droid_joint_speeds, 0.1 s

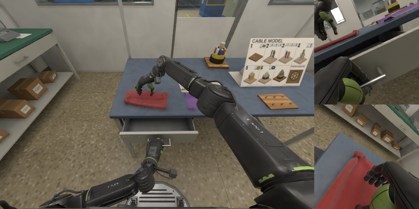R joints 79 -3 -75 31 100 -64 -54, 613 70 849, 0 1 -100, 17 99 1, 55, tips 15 12 125, 21 82 126, 4 82 126, -13 83 122, -28 84 109. L joints 7 22 -70 115 -42 -63 86, 350 -28 700, 39 -30 -87, -91 0 -41, 0, tips 15 -43 122, 18 -56 126, 4 -52 123, -12 -49 121, -29 -57 109. Torso joints 353. Base. Head 0 48. Camera 103 0 1320, 67 0 -74, 0 -100 0

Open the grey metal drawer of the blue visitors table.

[0.00, 0.00, 0.00, -0.01, 0.00, 0.00, 0.00, 0.43, 0.000, 0.000, 0.000, 0.000, 0.000, 0.000, 0.000, 0.000, 0.000, 0.000, 0.000, 0.000, 0.000, 0.000, 0.000, -0.18, 0.02, -0.07, 0.10, -0.21, -0.06, 0.02, 1.00, 0.000, 0.000, 0.000, 0.000, 0.000, 0.000, 0.000, 0.000, 0.000, 0.000, 0.000, 0.000, 0.000, 0.000, 0.000, 0.000, 0.000, 0.000, 0.00, 0.00, 0.00]
